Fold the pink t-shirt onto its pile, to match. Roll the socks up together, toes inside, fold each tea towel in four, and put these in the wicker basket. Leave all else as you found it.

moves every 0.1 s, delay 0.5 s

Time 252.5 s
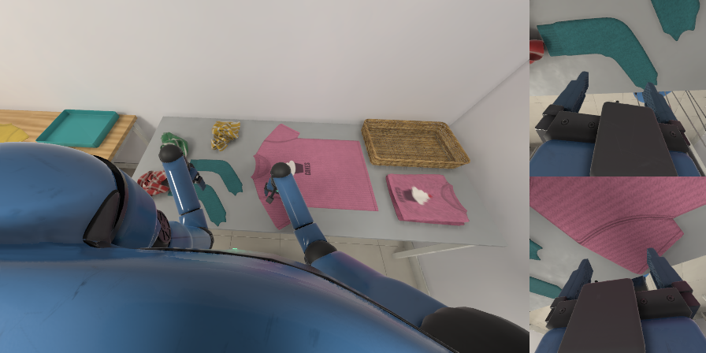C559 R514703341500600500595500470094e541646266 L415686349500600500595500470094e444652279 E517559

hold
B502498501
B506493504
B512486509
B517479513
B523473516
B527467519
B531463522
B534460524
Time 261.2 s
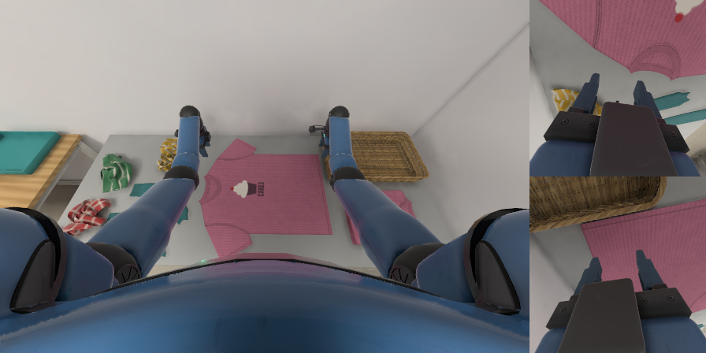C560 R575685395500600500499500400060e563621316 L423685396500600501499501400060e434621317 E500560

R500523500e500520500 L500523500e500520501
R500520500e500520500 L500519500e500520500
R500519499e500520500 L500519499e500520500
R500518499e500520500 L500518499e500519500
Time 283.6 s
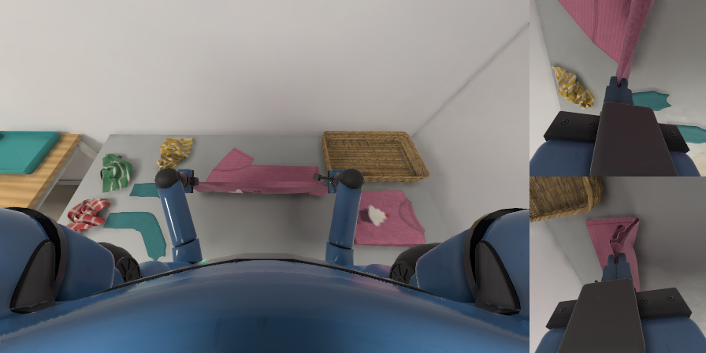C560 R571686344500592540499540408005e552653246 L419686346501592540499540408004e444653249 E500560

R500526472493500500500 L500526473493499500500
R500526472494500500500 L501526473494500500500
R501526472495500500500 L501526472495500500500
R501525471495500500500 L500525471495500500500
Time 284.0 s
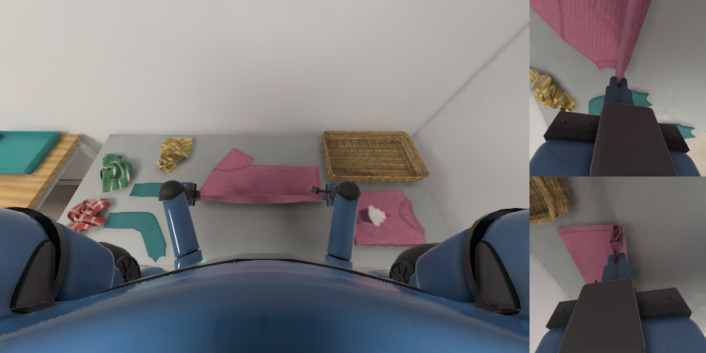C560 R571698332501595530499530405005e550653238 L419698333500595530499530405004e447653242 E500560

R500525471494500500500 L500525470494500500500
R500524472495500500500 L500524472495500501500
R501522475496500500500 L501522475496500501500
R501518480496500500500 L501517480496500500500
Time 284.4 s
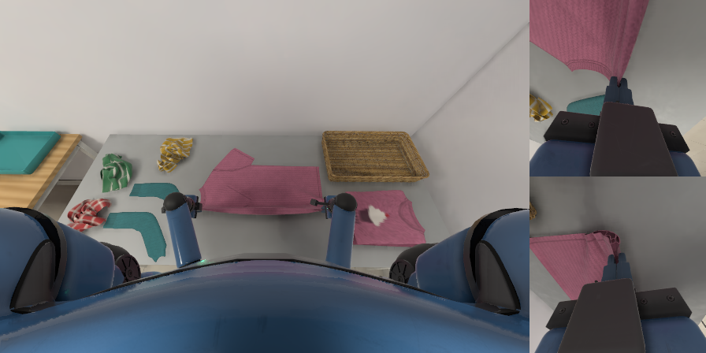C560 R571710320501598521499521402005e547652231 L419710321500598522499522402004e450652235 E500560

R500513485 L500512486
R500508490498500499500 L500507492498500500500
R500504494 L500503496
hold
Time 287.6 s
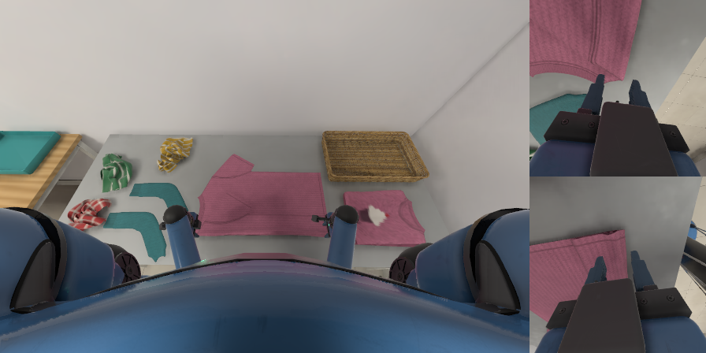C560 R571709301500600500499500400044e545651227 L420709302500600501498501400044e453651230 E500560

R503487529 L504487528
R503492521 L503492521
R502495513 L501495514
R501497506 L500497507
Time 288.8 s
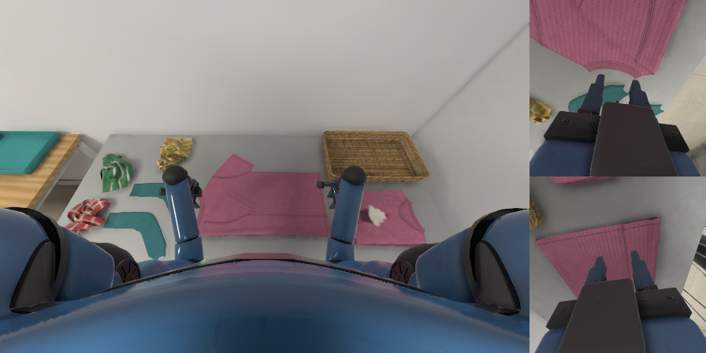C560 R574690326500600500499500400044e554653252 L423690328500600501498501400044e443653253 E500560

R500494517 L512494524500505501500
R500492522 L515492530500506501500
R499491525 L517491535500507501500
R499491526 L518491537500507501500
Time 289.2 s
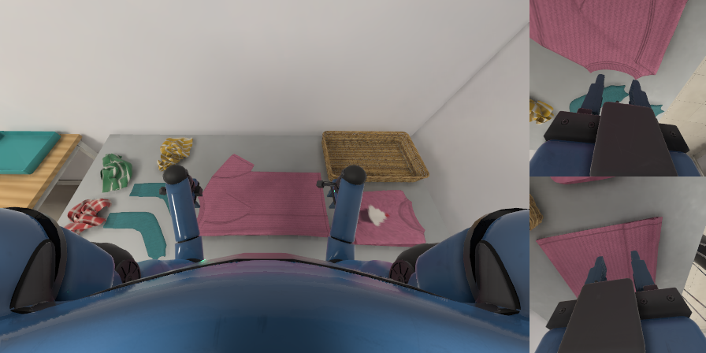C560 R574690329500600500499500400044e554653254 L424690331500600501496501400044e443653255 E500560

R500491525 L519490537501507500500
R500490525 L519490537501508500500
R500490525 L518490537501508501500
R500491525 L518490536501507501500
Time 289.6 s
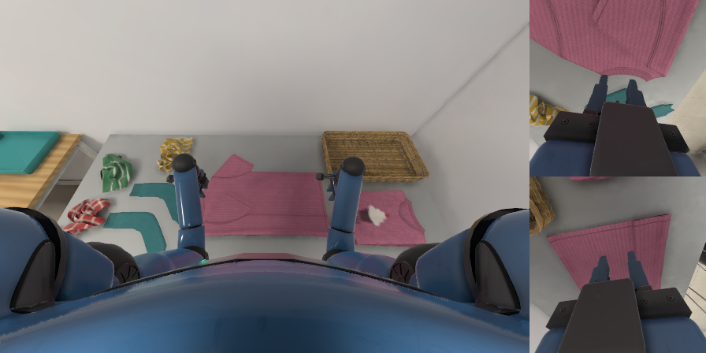C560 R574687337500600500499500400034e556652263 L430687342498600500488500401034e442651267 E500560

R500491525 L518490536501507501500
R500490526 L518490536501507501500
R499490526 L518490536500507501500
R499491525 L518490537500508501500
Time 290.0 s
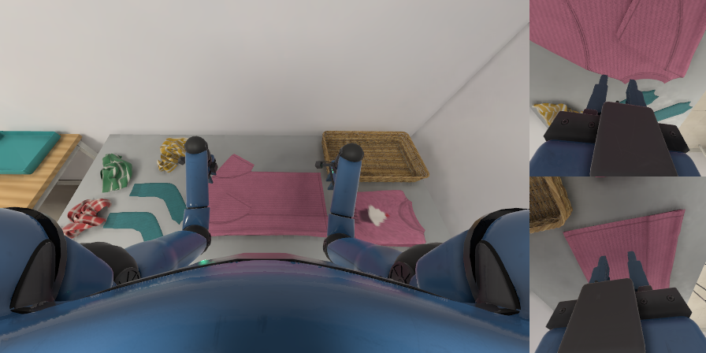C560 R574682348500600500499500400034e558649274 L438683359497600501477500403034e443647282 E500560

R500491525 L518490537501508501500
R500490525 L518490536501507501500
R500490525 L518490536501507501500
R500490525 L518490537501508501500
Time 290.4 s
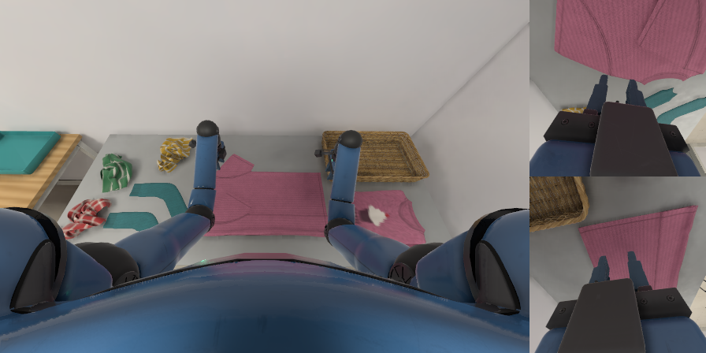C560 R574678359500600500499500400034e560645285 L446678375495600502466500406034e446639296 E500560

R500490525 L518490537501508501500
R499491522501500500500 L515491532501506501500
R499493518 L512492526501505500500
R500495513 L510494519501504500500
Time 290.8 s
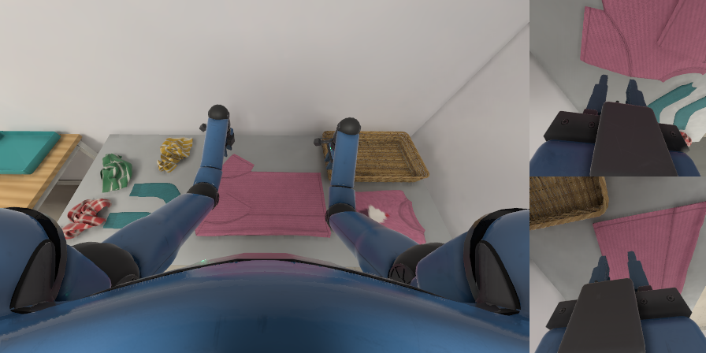C560 R574675370500600499499499400034e561639295 L454674391494600502456499410034e450628311 E500560

R500496509 L506496513501503500500
L503498506
hold
hold
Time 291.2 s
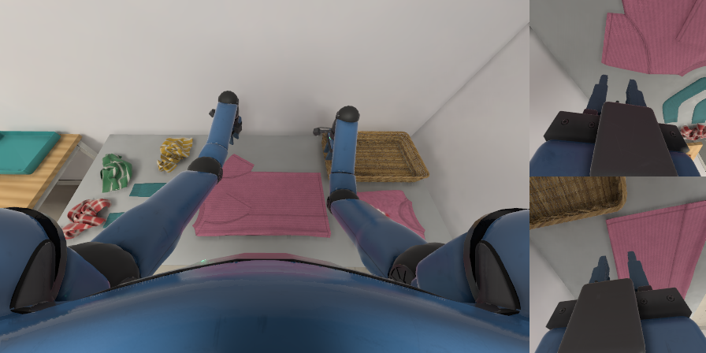C560 R574671381500600500499500400034e561633304 L462671406493600504446499416034e455612323 E500560

R500499500
hold
R500502500 L499502500
R500507499e500507500 L500507500e500507500
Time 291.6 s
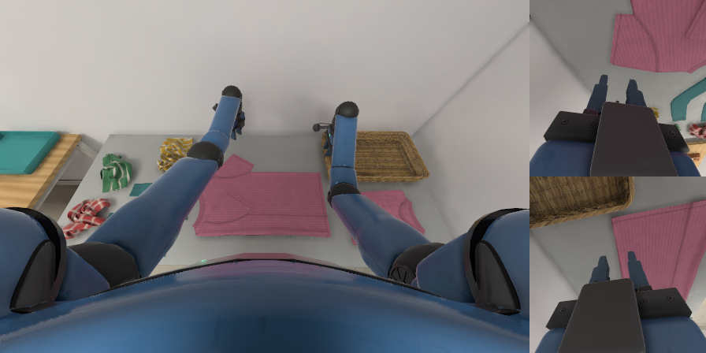C560 R574670383500600500499500400034e562631306 L463670409493600504445500417034e456605327 E500560

R500512499e500514500 L500512500e500514500
R500517500e500519500 L500517500e500519500
R500521501e500520500 L500520500e500520500
R500525500e500521499 L500525500e500520500
R500524500e500521499 L500524500e500519500
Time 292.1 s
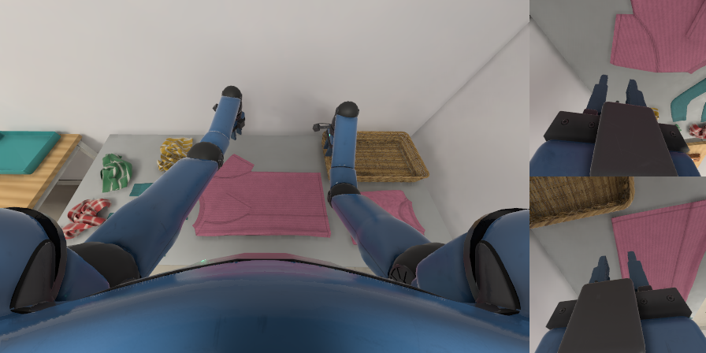C560 R574671383500600500499500400034e562632306 L463671409493600504445500417034e456606327 E500560

R500522499e500521499 L500522500e500520500
R500520499e500521500 L500520499e500521500
R500520499e500521500 L500520499e500521500
R500519500e500520500 L500519500e500521500
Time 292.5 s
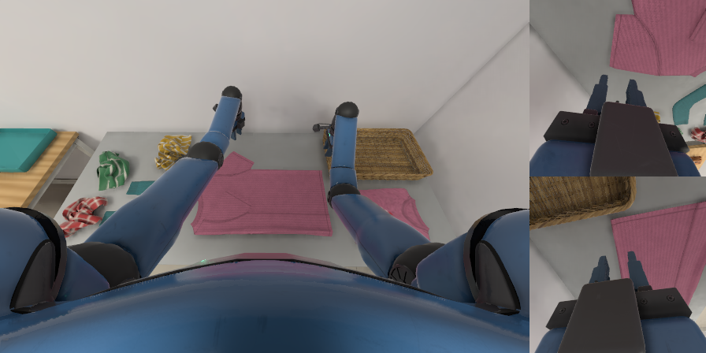C560 R574671383500600500499500400034e562631306 L463671409493600504445500417034e456605327 E500560

R500520500e500520500 L500520500e500520500
R500519500e500520500 L500519500e500520500
R500520500e500520500 L500520500e500520500
R500520500e500520500 L500520500e500521500
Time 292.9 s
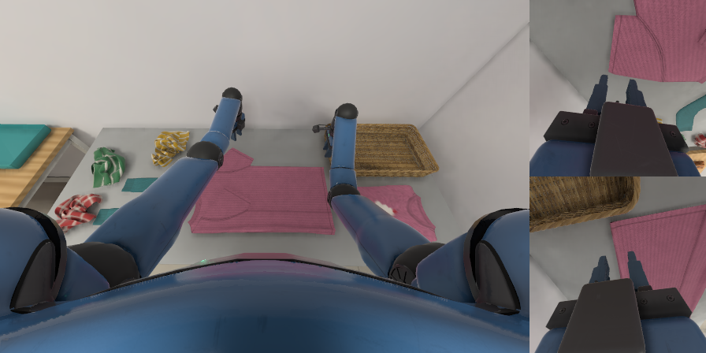C560 R574672383500600500499500400034e562631306 L463672409493600504445500417034e456605327 E500560

R500521500e500521500 L500521499e500521500
R500519499e500520500 L500519499e500521500
R500518499e500520500 L500519500e500520500
R500519500e500520500 L500519500e500520500
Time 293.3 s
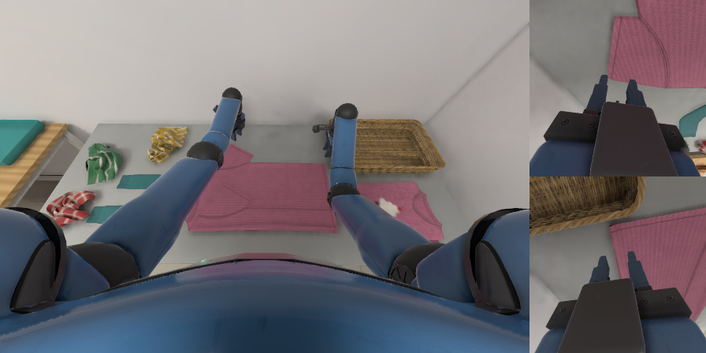C560 R574672383500600500499500400034e562633306 L463672409493600505445500417034e456606327 E500560

R500520500e500520500 L500520500e500520500
R500520500e500520500 L500520500e500520500
R500519500e500520500 L500519500e500521500
R500520500e500521500 L500520500e500521500
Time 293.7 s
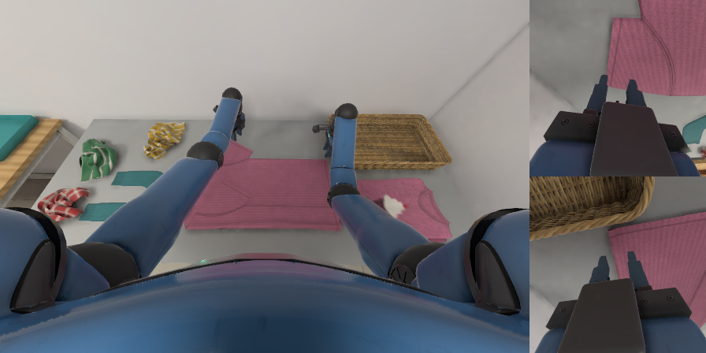C560 R574672383500600500499500400034e562631306 L463672409493600505445500417034e456605327 E500560

R500519500e500521500 L499520499e500522500
R500517499e500520500 L499516499e500522499
R500511499e500517501 L500511500e500519499
R500506500e500510501 L500506500e501510500
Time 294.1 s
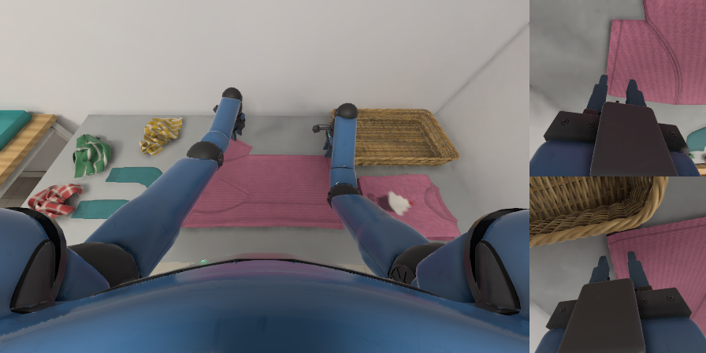C560 R574672383500600500499500400034e562631306 L463672409493600505445500417034e456605327 E500560

hold
hold
hold
hold
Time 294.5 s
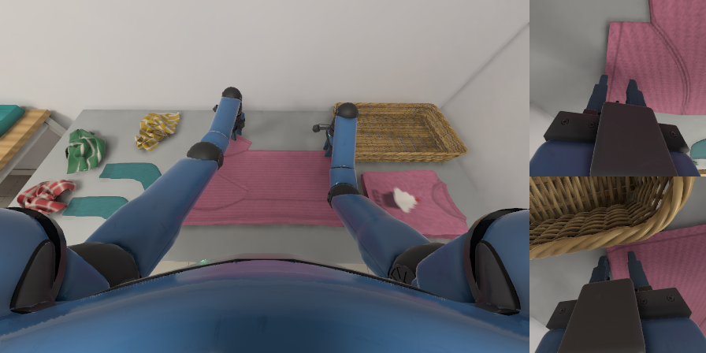C560 R574670383500600500499500400034e562631306 L463670409493600504445500417034e456606327 E500560

hold
R500502497 L500503499
R499504494 L500505498
L500504499
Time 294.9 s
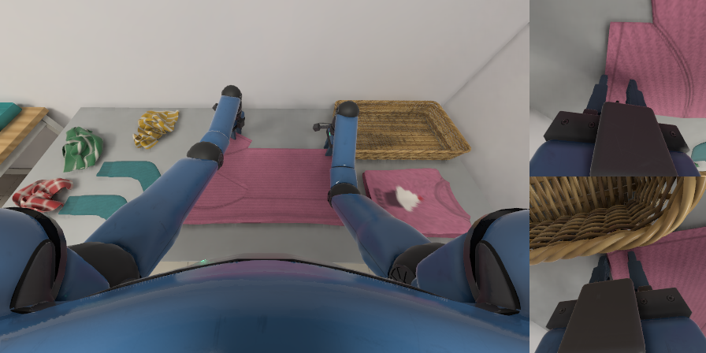C560 R574670383500600500499500400034e562631306 L463670409493600505445500417034e456606327 E500560

hold
hold
hold
hold
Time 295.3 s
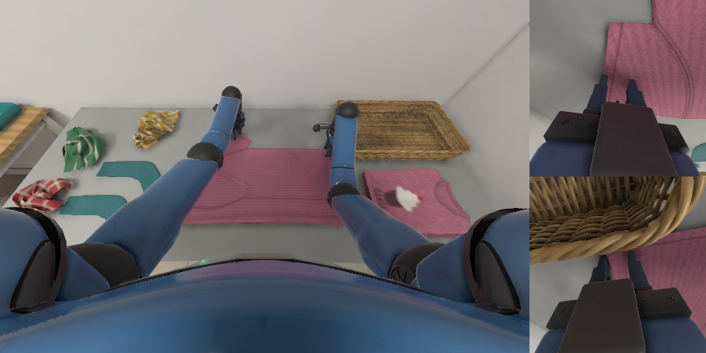C560 R574671382500600500499500400034e562632305 L463671408493600504445500417034e456606327 E500560

R500501499 L499501499
R500502499 L499502499
R500503500 L500503500
R500503500 L500504500
R500503500
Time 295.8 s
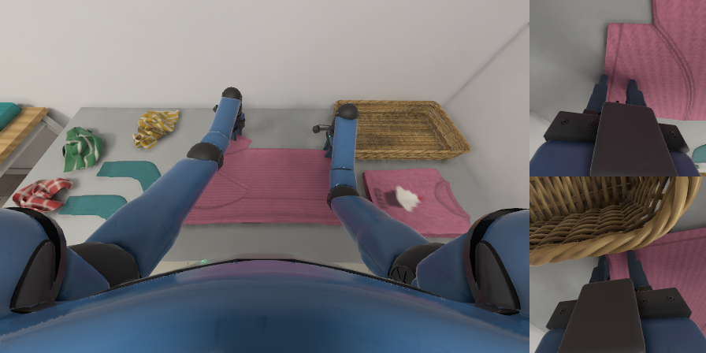C560 R574671381500600500499500400034e562632305 L463671409493600504445500417034e456606327 E500560

hold
hold
R500504500
hold
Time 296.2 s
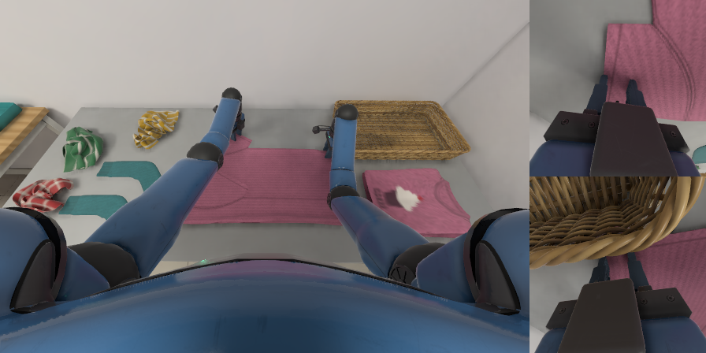C560 R574672382500600500499500400034e562632305 L463672409493600505445500417034e456606328 E500560

hold
R500504500500500500497 L500504500500500501497
R500503500
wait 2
R500504500500500500497 L499504500500500500497
R500504501500500500497
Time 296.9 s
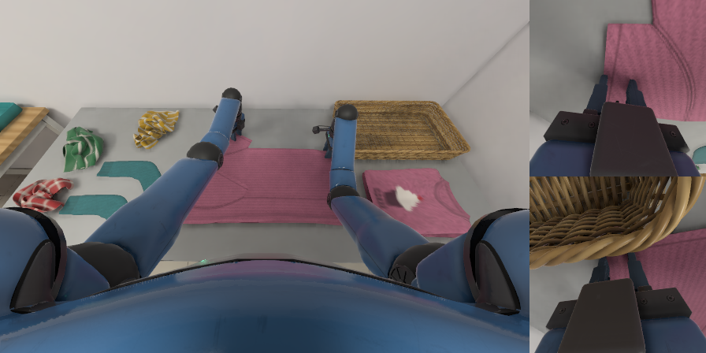C560 R574672382500600500499500400034e562632305 L463672409493600505445500417034e456606328 E500560

R500503501500500500497 L500504499499500500497
R500503501500500500497
R500504501500500500497 L500505500500500500497
R500504501500500501497
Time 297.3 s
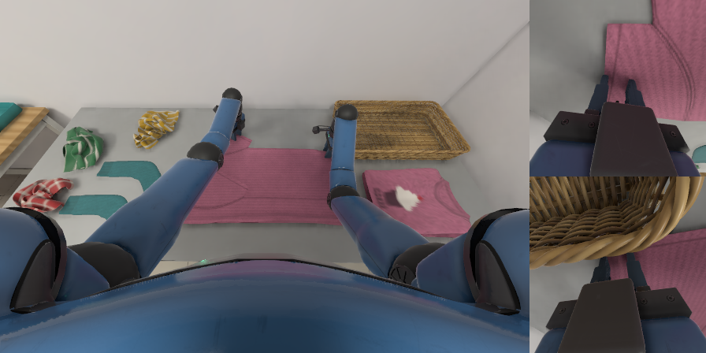C560 R574672382500600500499500400029e562632305 L463672409493600505445500417028e456606328 E500560

R500503501500500501497 L500505500500500500497
R500504501500500500497 L500505500
R500504501500500500497 L500505500499500501497
hold
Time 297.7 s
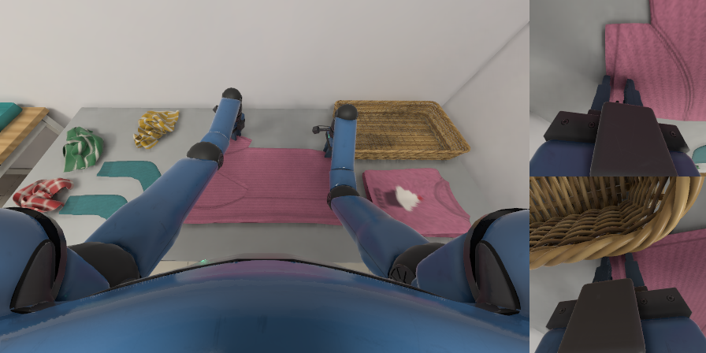C560 R574672382500600500499500400024e562632305 L463672409493600505445500417023e456606328 E500560

R500503501501500500497 L500505500500500500497
R500504501
R500504501500500500497 L500504500499500500497
hold
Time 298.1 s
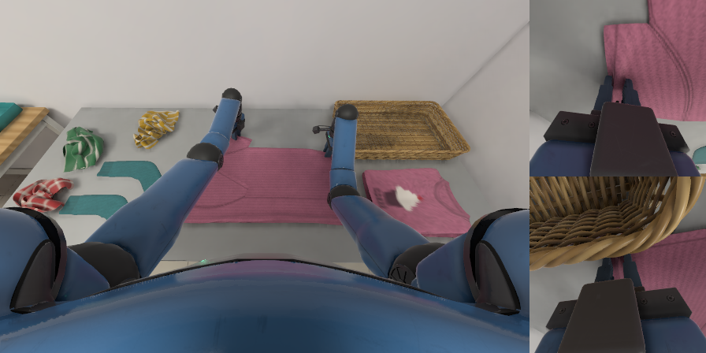C560 R574672382500600500499500400020e562632306 L463672409493600505445500417018e456606328 E500560

R500504501500500500497 L500505500500500500497
hold
R500504501500500500497 L499505499500500500497
hold
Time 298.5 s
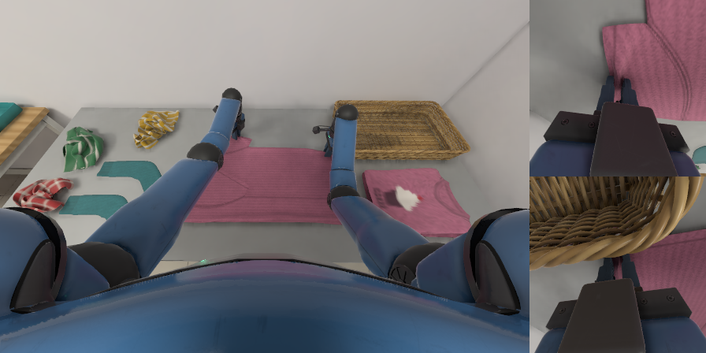C560 R574672382500600500499500400015e562632305 L463672409493600505445500417013e456605328 E500560

R500504501500500500497 L500505500
L500505500499500501497
R500504501500500500497
hold
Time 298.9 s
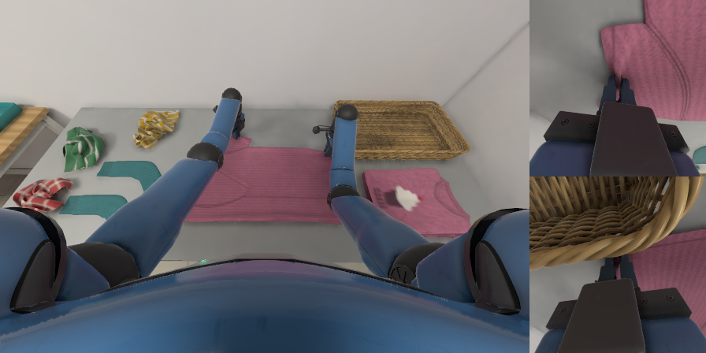C560 R574672382500600500499500400011e562632305 L463672409493600506445501417007e456606328 E500560

hold
hold
L500505500500500500507
hold
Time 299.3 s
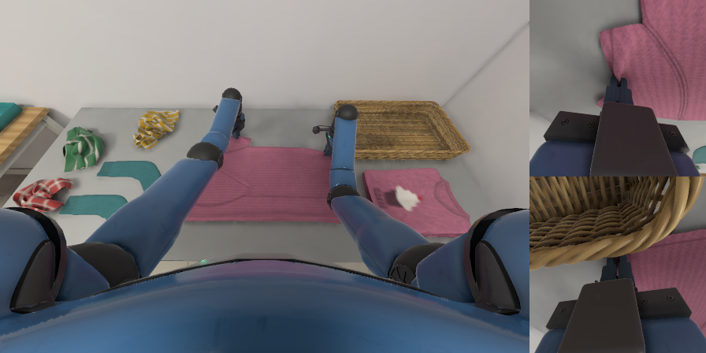C560 R574672382500600500499500400004e562632305 L463672409493600505445500417004e456606328 E500560

hold
hold
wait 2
L500505499499500500490
R500503501 L500504499
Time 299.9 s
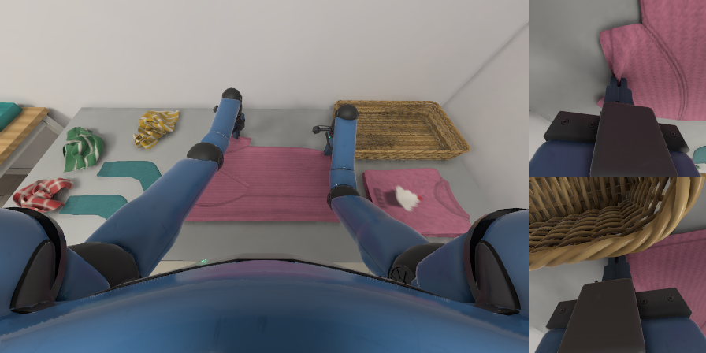C560 R574672382500600500499500400004e562632305 L463672409493600505445501417004e456606328 E500560

R500501501 L500502500
R500499501 L500500500
hold
hold
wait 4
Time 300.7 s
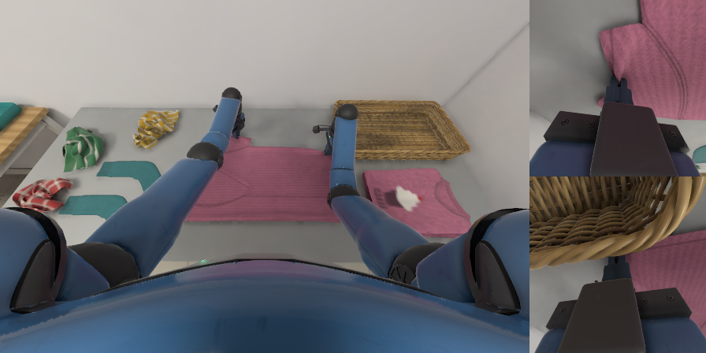C560 R574672381500600500499500400004e562632305 L463672409493600505445500417004e456606327 E500560

R500498499501500500500 L500497498501499500500
R500496498502500500500 L500492496503498500500
R500494497504500500500 L500487492505498500500
R501491496506500500500 L500482489506497500500
R501489494507500500500 L500478485507496500500
